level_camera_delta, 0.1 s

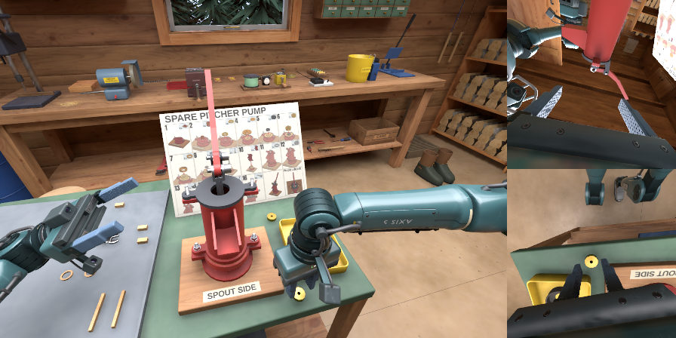R 96 464 254, 0 100 1, -93 1 -38, 36. L -231 282 302, 90 -41 18, -19 0 98, 104. Base. Head -11 34. Camera 508, 0 57 82, 100 0 0

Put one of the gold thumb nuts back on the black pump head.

R500509501 L500500500 B500500500 E500500
